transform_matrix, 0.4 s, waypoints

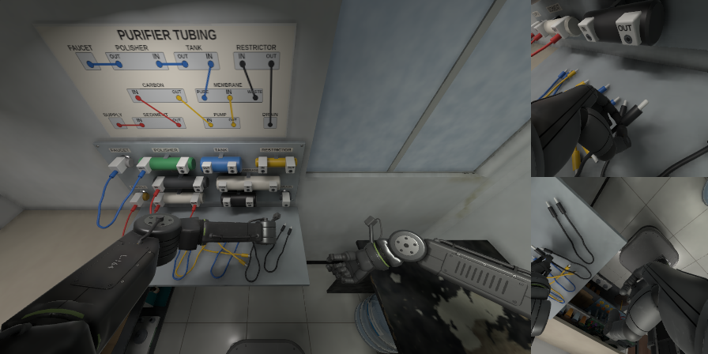R 326 -171 227, -1 99 -14, -9 -14 -99, 15, tips 14 20 91, 14 59 92, 6 37 62, -8 33 55, -18 33 50. L 506 27 58, 17 -27 -95, -50 -85 16, 0, tips 15 -31 91, 16 -45 92, 6 -37 61, -8 -34 55, -18 -33 49. Base. Head 0 44. Camera 136 -3 746, 72 0 -69, 0 -100 0
right matrix: 0.996 -0.088 -0.008 0.326 -0.005 -0.144 0.990 -0.171 -0.089 -0.986 -0.143 0.227; gripper: 0.015; thumb: 0.014 0.020 0.091; index: 0.014 0.059 0.092; middle: 0.006 0.037 0.062; ring: -0.008 0.033 0.055; little: -0.018 0.033 0.050
left matrix: 0.851 -0.498 0.166 0.506 -0.446 -0.853 -0.269 0.027 0.276 0.155 -0.949 0.058; gripper: 0.000; thumb: 0.015 -0.031 0.091; index: 0.016 -0.045 0.092; middle: 0.006 -0.037 0.061; ring: -0.008 -0.034 0.055; little: -0.018 -0.033 0.049
base: 0.000 0.000 0.000
head: -0.001 0.759

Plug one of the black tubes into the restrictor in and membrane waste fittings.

right matrix: 0.844 -0.477 0.244 0.308 -0.190 0.161 0.969 -0.129 -0.501 -0.864 0.045 0.208; index: 0.015 0.059 0.091
left matrix: 0.937 -0.340 0.079 0.504 -0.200 -0.709 -0.676 0.036 0.286 0.618 -0.732 0.180; thumb: 0.020 -0.059 0.066; index: 0.023 -0.019 0.066; middle: 0.006 -0.037 0.057; ring: -0.008 -0.034 0.051; little: -0.017 -0.033 0.046
base: 0.001 0.000 0.000
head: -0.003 0.760
